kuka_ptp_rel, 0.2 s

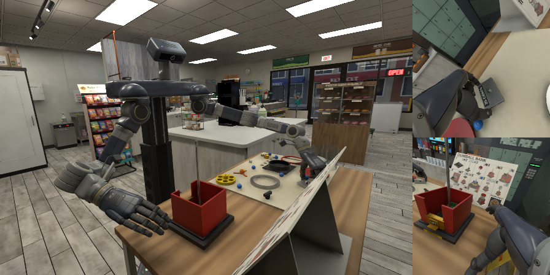R joints 91 39 -56 86 84 -77 -28, 455 -396 974, 17 50 -85, 96 11 26, 96, tips 15 -33 110, 21 126 110, 4 127 112, -12 127 108, -30 122 87. L joints 29 73 -82 40 87 -47 -23, 708 230 922, 0 0 -100, -89 45 0, 40, tips 14 -9 124, 13 -84 125, 6 -44 68, -10 -40 61, -21 -39 55. Torso joints 633. Base. Camera 895 -627 1314, -66 72 -22, 74 67 -4

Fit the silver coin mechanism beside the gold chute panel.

L: GRIP(24.7)
L: SET_middle({middle_x 0.0, middle_y 0.0, middle_z -1.0})
L: SET_ring({ring_x 0.0, ring_y 0.0, ring_z -1.0})
